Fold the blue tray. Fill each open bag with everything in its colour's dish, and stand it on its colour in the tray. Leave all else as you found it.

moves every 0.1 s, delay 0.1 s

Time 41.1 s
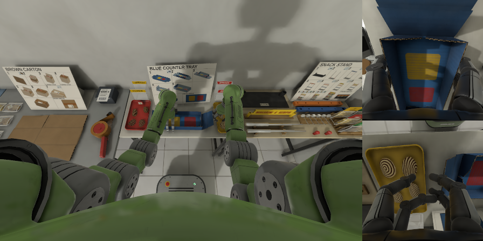C561 R563685359500600500400500500025t518479647i518521647m482521647r482521620e553618282 L481698360500600499500501600126t518574646i518426647m482426647r482573646e461631286 E500562

R490499499r500501494 Lt500496502
R471498498r500501494
R458497498r500501494
R454499498i500506502m500504501r500501494 L499503498501500500500m500507503r500496502
R460500498r500501494 Lr500496503
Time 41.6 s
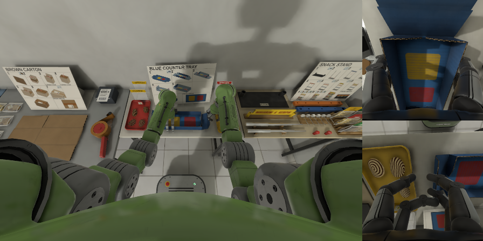C561 R551684358500600500400500500022t518479647i518517646m482519646r482522612e550618282 L481698360500600499500501600126t518575646i518426647m482426647r482573646e460631287 E500562

R468498499i500502500r500500494 Lt500494503
R474498500i500501500m500501500r500500495 Li500508502
R479500500r500499495 L500503498t500494502m500508503r500493503
R483503500r500499495
R488507499r500499495 Lm500509503r500492502
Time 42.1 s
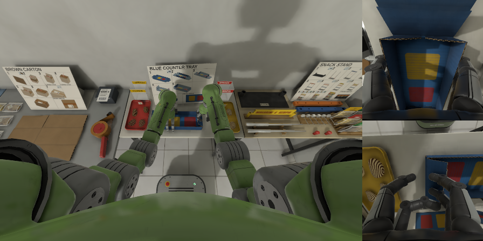C561 R535684358501600500400501500025t518479647i518520646m482520646r482522602e545617282 L481698360500600500500500600126t518574647i518427646m482425646r482576646e461631286 E500562

R492510499500500500500r500499495
R495513499500500497500 Lr500492502
R497515499500500493500
R498516499500500490500 Li500505502
R498515499501500488500 Li500505503
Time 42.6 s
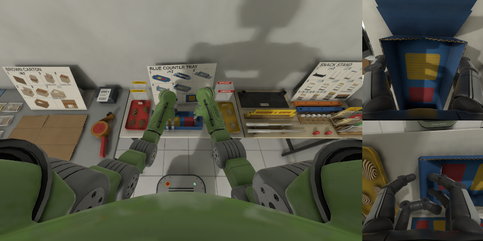C561 R533690358507600500400507500025t518479647i518520646m482521646r482521597e543618283 L481698360500600500500500600126t518574647i518428646m482426646r482573647e461631286 E500562

R497514499501500487500
R498512500501503487500 Li500505503r500495502
R499510501502508488500 Lr500496502
R501506502505515491500 Li500507503
R504501503508525496500m500499500 Lt500496502i500508503
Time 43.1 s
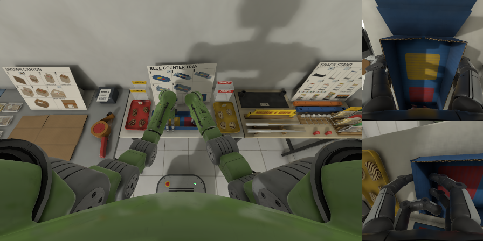C561 R533697359529596500405529508026t518479647i518521647m482522647r482521597e538619287 L481698360500600499500501600126t518574647i518424646m482426646r482573647e461631286 E500562

R506498503510530499500m500499500
R507497503509528500500 Li500508503
R507498502508525500500m500493499 Li500508503m500507504r500495503
R508499501507522500500t500501499m501488498
R507499501505517500500m501484497 Lt500494503
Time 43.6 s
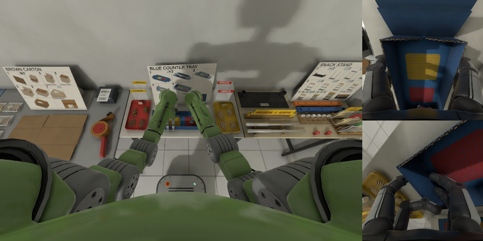C561 R534696360530595501420525555029t518476648i518521647m482533649r482521597e538618288 L482698361500600500500500600126t518575646i518426647m482425647r482576646e461631286 E500562

R506500501503511500500m501483496
R504502501502506502500m501484496 Lt500493502r500492503
R504505500501503503500t500503499m501486497 Lm500511504r500491503
R504509499500502503500
R504512499500502503500 Lt500493502m500511503
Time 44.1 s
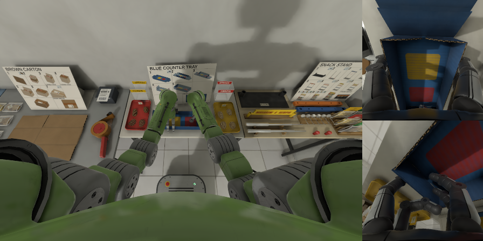C561 R535697361526597501426519565030t518475647i518521647m482529647r482521597e539618288 L482698361500600500500500600126t518574646i518426647m482425647r482575646e461631287 E500562

R505514498r500500501 Lm500510503r500491503
R505515498499502502500r500501503
R505516498r500501505 Lt500494503i500506502
hold
R505515497497502500500 Lt500494503m500507502
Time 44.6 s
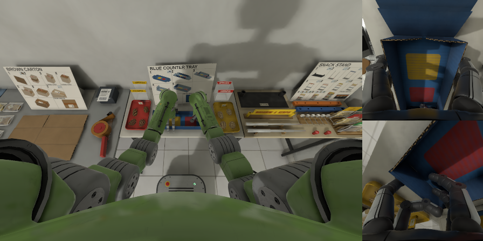C561 R535698363522598503425515565030t517474647i518520646m482528646r482522593e540619289 L482698362500600499499501600126t518574646i518427647m482428647r482575646e462631289 E500562

R505513497r500499508 Li500505502r500491503
R504509497496500499500
R503501497495494497500 Li500505502m500506502
R501497496493485497500r500498506 Li500505502m500506502
R498497495491473499500r500498506 Lt501493503m500506503
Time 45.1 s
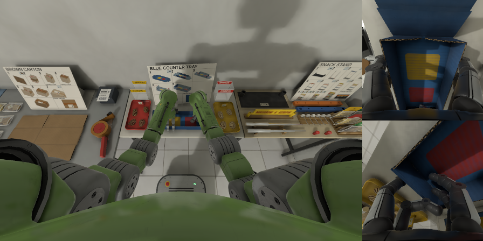C561 R535697361523597502421518559028t518477647i518521647m482527647r482523596e540619287 L482698361500600500499500600126t518574647i518426646m482427646r482572647e461631287 E500562

R496496494491466503500r500497505 Lr500494503
R496494493492465506500 Lr500495502
R498486494494470509500r500499500 Li500507503r500495502
R500474496496480511500r500501497 Lt500493502r500495502
R497471498498489511500
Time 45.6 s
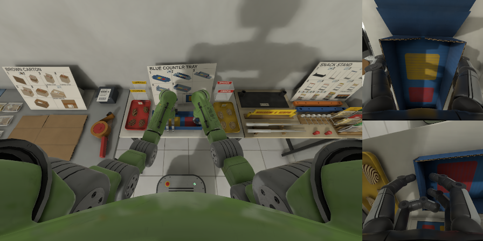C561 R534691358511599500401511504026t518479646i518521647m482517645r482520600e542618283 L481698360500600500500500600126t519574647i518425646m482425646r482572647e461631286 E500562

R487477501499496510500r500501497 Li500508503m500509504r500496502
R475488503500499508500r500501498 Lt500495502
R466496505 Li500508503
R469501503 Li500508503m500510503
R483501501 Lt499495502m500511504
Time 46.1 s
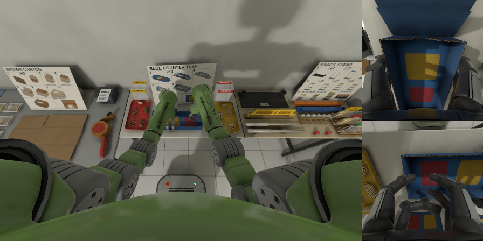C561 R521685360501600500400501500026t518479646i518521647m482517645r482522597e540616285 L481698360500600500500500600126t519574647i518426646m482425646r482574647e461631286 E500562

R495500500
R500499500500501501500
hold
R500500499
hold
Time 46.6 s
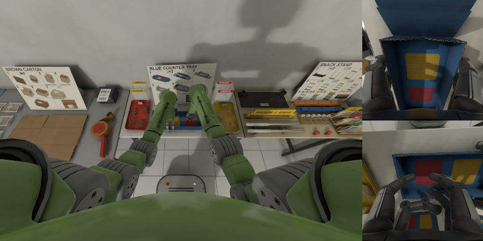C561 R520686360500600500400500501026t518479646i518521647m482517645r482522597e540615285 L481698360500600500500500600126t518574647i518426646m482426646r482574647e461631286 E500562

R500501499
R500508500
R500518500500499500500
R500525499 Lt500495501
R501527500
R500523500 Lm500510503
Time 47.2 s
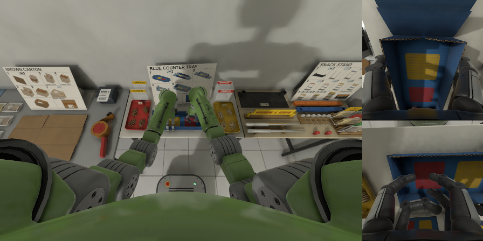C561 R520692360500600500400500500026t518479646i518521647m482517645r482522597e540617286 L481698360500600500500500600126t518574647i518426646m482426646r482574647e461631286 E500562

R500517500 L499502498
R500514499 L499492499i500507503m500510503r500493502
R500512499 L499479499t501497502
R500511497i500502501 L499463500501496500500t501498502
Ri500502501 L499455500500489500500t501502500i500500501m500502501r500499500
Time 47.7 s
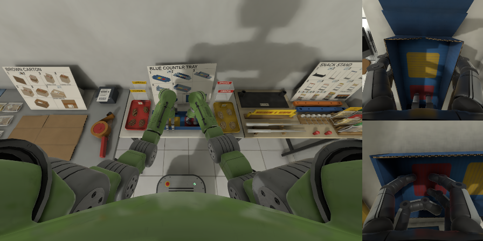C561 R520700361500600500400500500023t518480645i518519645m482517645r482522597e539619288 L481694360500600500500500600124t518570647i518431648m482432648r482571648e461631286 E500562

L498462501499479500500t500503499i500495498m500499501r500501500
L496475501499471500500i500494498m500493499r500504499
L493483501499466500500i500496498m500493498r500505499
L492487500499467500500
L494492500499479500500i500499499m500497498r500502499
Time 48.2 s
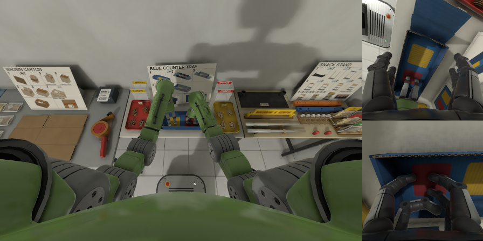C561 R520700362500600500400500499024t518480645i518519645m482517645r482522597e539619289 L479677361500600501460499592126t519573647i518427648m482429649r482572647e460627287 E500562

L498497500500492500500
hold
hold
hold
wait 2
L501501501
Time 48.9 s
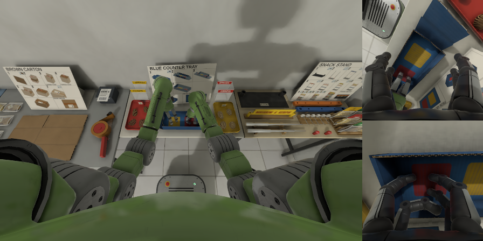C561 R520700362500600500400500499024t518480645i518519645m482517645r482522597e539619289 L478675361500600500443500582126t519573647i518426647m482426647r482574646e460626287 E500562

hold
hold
hold
L494498499499485500500t500495500i500505500m500505500r500495500
L488496499499471500500t500490500i500511500m500511500r500489500
L484497499500466500500t500489500i500512500m500512500r500488500
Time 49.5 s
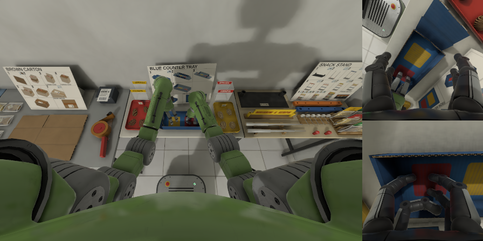C561 R520700362500600500400500499024t518480645i518519645m482517645r482522597e539619289 L477675361500600500437500578126t519572647i518428647m482428647r482573647e460626287 E500562

L482499498500466500500t500491500i500511500m500511500r500489500
L480500498500466500500t500494500i500511500m500511500r500489500
L476500498500466500500t500495500i500511500m500511500r500489500
L465502498500469501500t500495500i500511500m500511500r500489500
L452505499500473501500t500493500i500511500m500511500r500489500
